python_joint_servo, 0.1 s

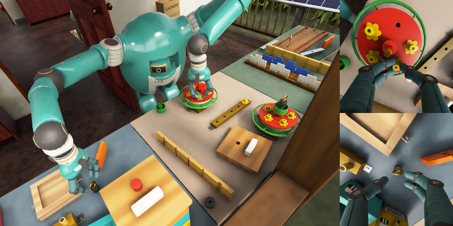R joints 107 84 -75 64 99 -91 -134, 584 -489 71, 3 0 -100, -76 65 -2, 34, tips 0 -26 146, 12 25 146, -12 25 146. L joints 150 48 -108 108 -60 70 126, 435 34 93, 0 5 -100, 66 75 4, 6, tips 0 15 145, 12 -9 145, -12 -8 145. Torso joints 376. Base. Camera 996 -331 654, -67 25 -70, 44 89 -10
right.servo_j([1.860, 1.459, -1.307, 1.124, 1.729, -1.590, -2.336])
right.gripper.move(0.034)
right.move_thumb(0.000, -0.026, 0.146)
right.move_index(0.012, 0.025, 0.146)
right.move_middle(-0.012, 0.025, 0.146)
left.servo_j([2.616, 0.831, -1.878, 1.877, -1.042, 1.229, 2.205])
left.gripper.move(0.006)
left.move_thumb(0.000, 0.015, 0.145)
left.move_index(0.012, -0.009, 0.145)
left.move_middle(-0.012, -0.008, 0.145)
torso.move(0.376)
base.move(0.000, 0.000, 0.000)

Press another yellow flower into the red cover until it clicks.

left.servo_j([2.615, 0.830, -1.878, 1.873, -1.039, 1.235, 2.200])
left.gripper.move(0.018)
left.move_thumb(0.000, 0.021, 0.145)
left.move_index(0.012, -0.018, 0.146)
left.move_middle(-0.012, -0.018, 0.146)
